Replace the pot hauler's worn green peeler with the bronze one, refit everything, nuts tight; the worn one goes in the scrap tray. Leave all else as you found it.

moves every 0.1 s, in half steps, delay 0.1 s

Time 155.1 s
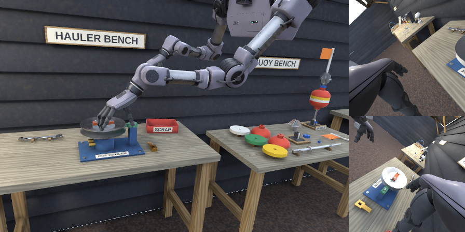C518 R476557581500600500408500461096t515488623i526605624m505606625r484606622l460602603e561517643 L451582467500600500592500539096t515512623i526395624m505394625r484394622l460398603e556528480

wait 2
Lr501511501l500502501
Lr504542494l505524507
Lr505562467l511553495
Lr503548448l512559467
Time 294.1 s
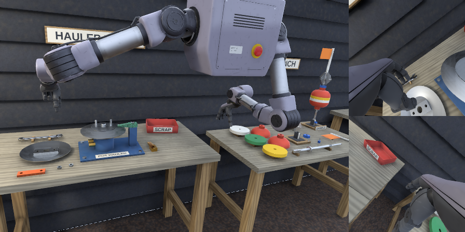C518 R584610584500600500459500591096t515488623i526605624m505606625r484606622l460602603e620570486 L372588524504600502538500408047t515484624i523422625m505422625r489460566l473462560e424525434

B512432513
B513429513
B512430513
B512431513
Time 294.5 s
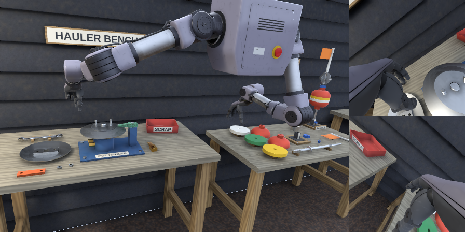C518 R601610599500600500456500590096t515488623i526605624m505606625r484606622l460602603e643570505 L391588532503600502541500409047t515484624i523422625m505422625r489460566l473462560e449525445

B511436512
B510441511
B509447510
B508454509
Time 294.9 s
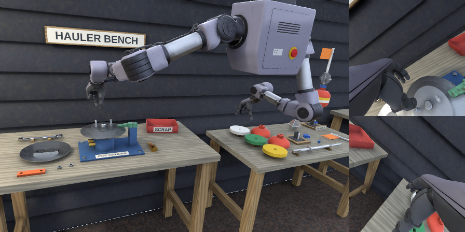C518 R622610619500600500452500588096t515488623i526605624m505606625r484606622l460602603e665570524 L415588544503600502545500411047t515484624i523422625m505422625r489460566l473462560e473525457

B506463507
B504473505
B502484503
B501494502
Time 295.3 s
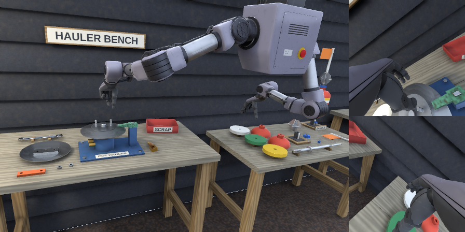C518 R633610630500600500450500587096t515488623i526605624m505606625r484606622l460602603e678570536 L428588550503600502547500412047t515484624i523422625m505422625r489460566l473462560e488525465

hold
hold
hold
hold
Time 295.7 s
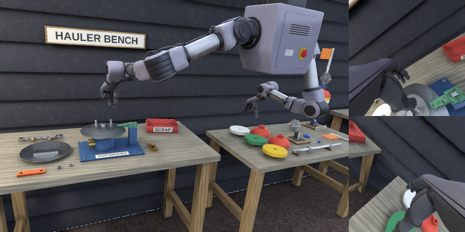C518 R633610630500600500450500587096t515488623i526605624m505606625r484606622l460602603e679570537 L428588550503600502547500412047t515484624i523422625m505422625r489460566l473462560e489525465

hold
L503502501
L524510501500504500500
L548520500499508503500
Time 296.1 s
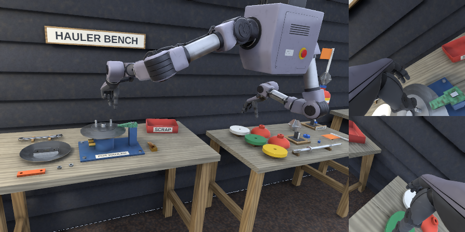C518 R633610630500600500450500587096t515488623i526605624m505606625r484606622l460602603e679570537 L429588550503600502547500412047t515484624i523422625m505422625r489460566l473462560e489525465

L568528501498512504500
L579532504498514504500
L577538505499514503500
L565544501499512503500
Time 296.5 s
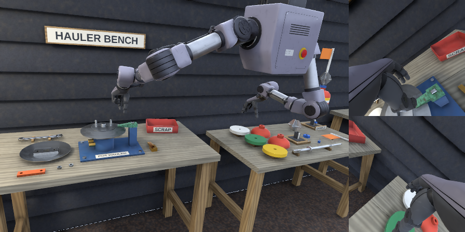C518 R633610630500600500450500587096t515488623i526605624m505606625r484606622l460602603e679570537 L441593550501600501540500409047t515484624i523422625m505422625r489460566l473462560e491523460

L540544500
L518542502
L504526502
L501512502
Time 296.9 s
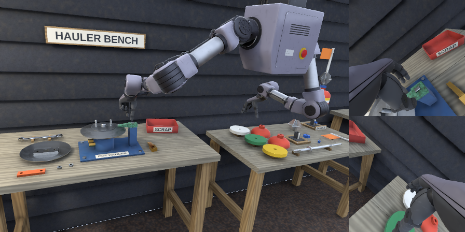C518 R633610630500600500450500587096t515488623i526605624m505606625r484606622l460602603e679570537 L450603551500600500536500407047t515484624i523422625m505422625r489460566l473462560e498533459

hold
L502500499
L503498501
hold
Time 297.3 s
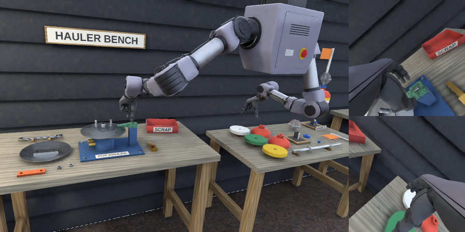C518 R633610630500600500450500587096t515488623i526605624m505606625r484606622l460602603e679570537 L451603551500600500536500407047t515484624i523422625m505422625r489460566l473462560e499535460

hold
hold
L503518501
L504536502
L505544504499500498500
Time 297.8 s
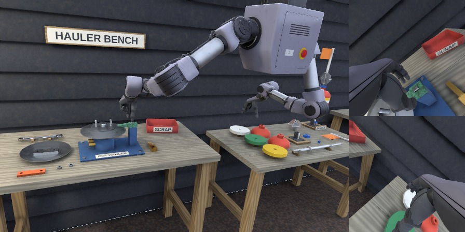C518 R633610630500600500450500587096t515488623i526605624m505606625r484606622l460602603e679570537 L451603551500600500535500407047t515484624i523422625m505422625r489460566l473462560e500537460

L504538502
L500524500
hold
hold
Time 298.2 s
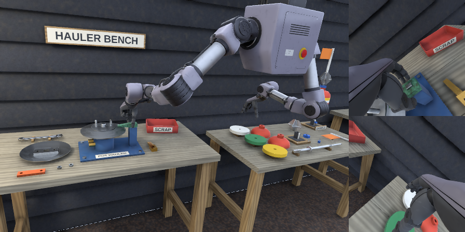C518 R633610630500600500450500587096t515488623i526605624m505606625r484606622l460602603e679570537 L452612551501600500536500407047t515484624i523422625m505422625r489460566l473462560e505545464

hold
Lt500498500i500502500m500502500
Lt500495500i500505500m500505500
Lm500505500
Lt500496500i500505500m500505500
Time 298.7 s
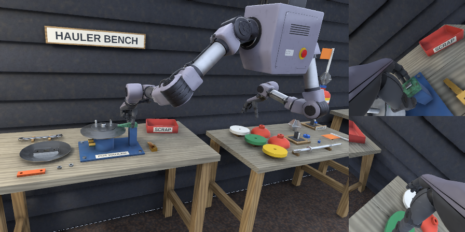C518 R633610630500600500450500587096t515488623i526605624m505606625r484606622l460602603e679570537 L452612551500600500536500407043t515482624i523424625m505424625r489460566l473462560e505545464

Lt500496500i500505500m500505500
Li500505500m500505500
Lt500496500i500505500m500505500
Lt500496500i500505500m500506500
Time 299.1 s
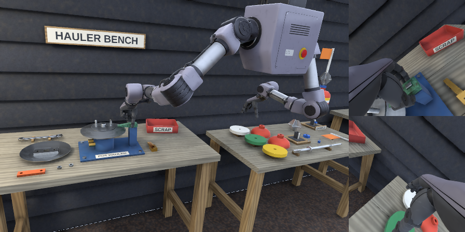C518 R633610630500600500450500587096t515488623i526605624m505606625r484606622l460602603e679570537 L452612551500600500536500407032t515477624i523430625m505431626r489460566l473462560e505545464

Lt500499500i500499500m500500499
Lt501487497i500506498m500507497r500500499l500500499
Lt502473491i499514496m500513494r500500497l500500497
Lt504464486i498520494m500519492
Lr500500497l500500497
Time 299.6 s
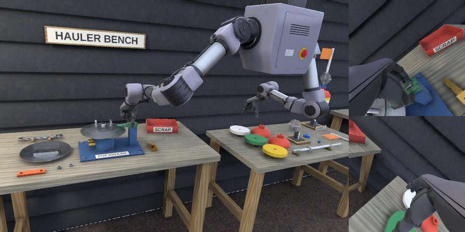C518 R633610630500600500450500587096t515488623i526605624m505606625r484606622l460602603e679570537 L452612551500600500536500407027t515474624i522432625m505433625r489460565l473462558e505545464

Lt504465485i498520493m500519492r500500497
Lr500500497l500500498
Lr500500497l500500498
hold
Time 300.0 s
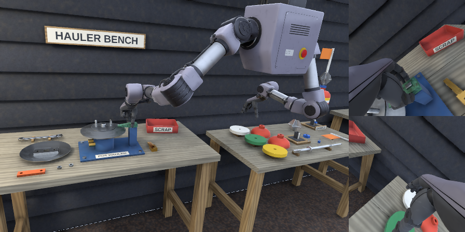C518 R633610630500600500450500587096t515488623i526605624m505606625r484606622l460602603e679570537 L452612551500600500536500407025t515474624i522433625m505433625r489460561l473462555e505545464

L500498500r500499497l500499498
L500490500
L500480500
L499472498r500499499l500499498
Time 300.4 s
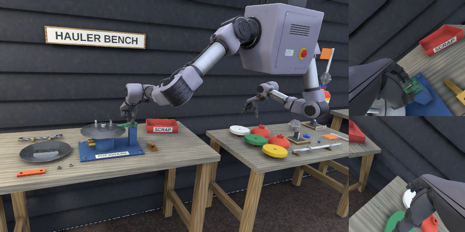C518 R633610630500600500450500587096t515488623i526605624m505606625r484606622l460602603e679570537 L452612551500600500536500407025t515474624i522433625m505433625r488459558l473462553e505545463

L499470498
L500462500
L503456505
L516460528500508500500
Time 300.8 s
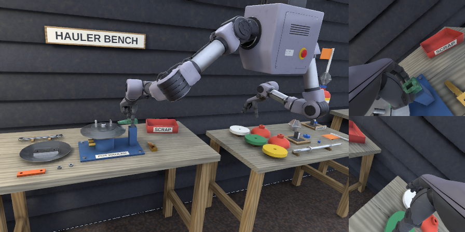C518 R634610631500600500450500587096t515488623i526605624m505606625r484606622l460602603e679570537 L452606551500600500536500407025t515473624i522433625m505433625r488458556l472461551e501539461

L531474556500514500500
L548494581502520499500
L554512587500524500500
L557520592500526500500
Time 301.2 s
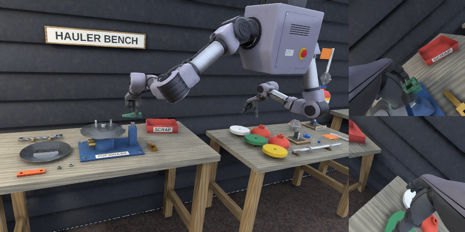C518 R633610630500600500450500587096t515488623i526605624m505606625r484606622l460602603e679570537 L456600558500600500530500405025t515474624i522433625m505433625r488458556l472461551e503545467

L555520593500524500500
L555520593500524500500
L556522595500524500500
L556522590500524500500
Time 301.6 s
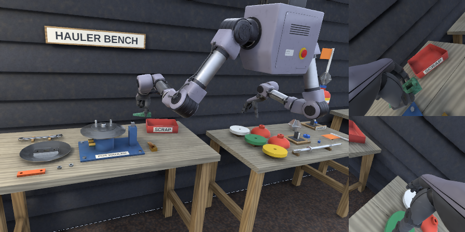C518 R633610630500600500450500587096t515488623i526605624m505606625r484606622l460602603e679570537 L469605580500600500510500401025t515474624i522433625m505433625r488458556l472461551e516564490

L556522590500524500500
L554520591501526502500
L554520591501524502500
L553520589500524500500
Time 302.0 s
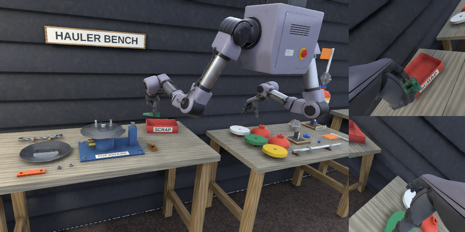C518 R634610630500600500450500587096t515488623i526605624m505606625r484606622l460602603e679570537 L481610598500600500492500400025t515474624i522433625m505433625r488458556l472461551e527570513

L556522590500524500500
L549528583500522500500
L544536572500518500500
L527544542500512500500
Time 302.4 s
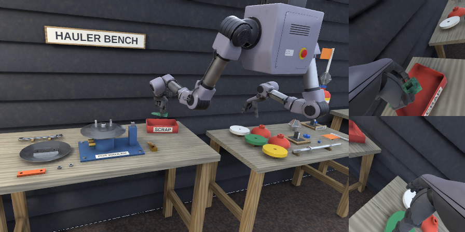C518 R634610630500600500450500587096t515488623i526605624m505606625r484606622l460602603e679570537 L492616617500600499476500403025t515474624i522433625m505433625r488458556l472461551e534568532

L510546515
L499532498
hold
L498500501
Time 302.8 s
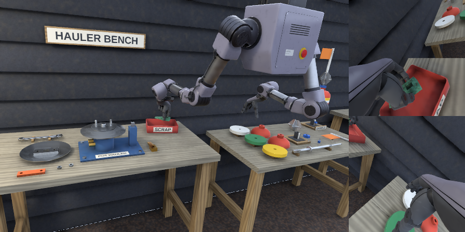C518 R633610630500600500450500587096t515488623i526605624m505606625r484606622l460602603e679570537 L495624622501600499470499405025t515474624i522433625m505433625r488458556l472461551e535566539

hold
hold
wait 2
L499522498501500502500
L500546496
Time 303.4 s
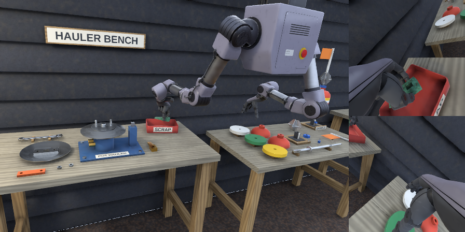C518 R633610630500600500450500587096t515488623i526605624m505606625r484606622l460602603e679570537 L495625622500600499470500404025t515474624i522433625m505433625r488458556l472461551e535566538

L501560494
L499558498503500501500
L498544501
L498530501
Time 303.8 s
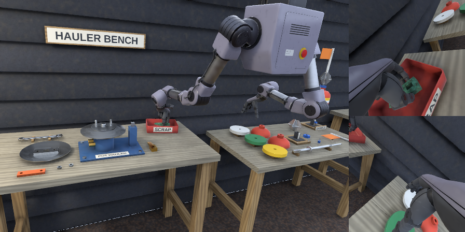C518 R634610630500600500450500587096t515488623i526605624m505606625r484606622l460602603e679570537 L495636621500600500470500404025t515474624i522433625m505433625r488458556l472461551e534565540

hold
Lt506465485r500499499l500499500
hold
L500500500
